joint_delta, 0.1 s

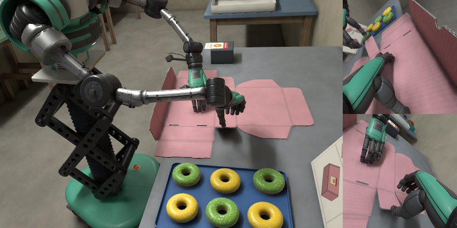R joints 50 20 -15 52 69 -83 -76, 600 -196 875, 5 16 -99, 27 95 17, 46, tips 14 15 125, 21 76 125, 4 76 125, -13 77 122, -28 79 109. L joints 68 35 -93 86 91 -37 -36, 467 16 797, 2 -2 -100, -22 98 -3, 96, tips 15 37 105, 21 -130 107, 4 -130 108, -12 -131 105, -30 -124 85. Torso joints 294. Base. Camera 625 -989 1442, -21 80 -56, 98 19 -10

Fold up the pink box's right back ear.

R503477488542488500557485t503515498i500500500m500501499r500500500l500501500 L490489497475510493480500t499494505i500500500m501509507r500500500l500499499 B500500500
